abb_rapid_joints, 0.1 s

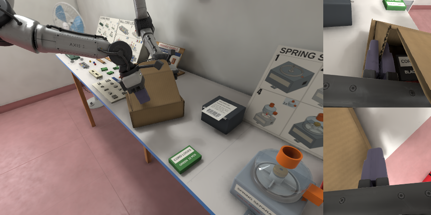R joints 46 24 -84 83 37 -56 12, 516 -63 131, 32 19 -93, 81 -56 17, 0. L joints -7 8 -20 85 8 -2 -1, 466 113 108, 90 -33 -30, -33 -94 4, 2. Torso joints 589. Base. Camera 962 -313 446, -66 48 -58, 62 79 -5
T_ROB_R: MoveAbsJ [45.9,23.8,-84.0,82.8,36.9,-55.6,11.7], vmax, fine, tool0;
T_ROB_R: g_MoveTo 0.0;
T_ROB_L: MoveAbsJ [-7.3,7.6,-20.4,84.5,8.2,-2.5,-1.3], vmax, fine, tool0;
T_ROB_L: g_MoveTo 2.2;
Set_torso [588.6];
Set_base [0.0,0.0,0.0];

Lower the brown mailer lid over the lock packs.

T_ROB_R: MoveAbsJ [49.4,14.3,-85.2,63.8,59.0,-50.0,-13.9], vmax, fine, tool0;
T_ROB_L: MoveAbsJ [-7.2,7.8,-20.6,84.4,8.4,-2.1,-1.1], vmax, fine, tool0;
T_ROB_L: g_MoveTo 0.0;
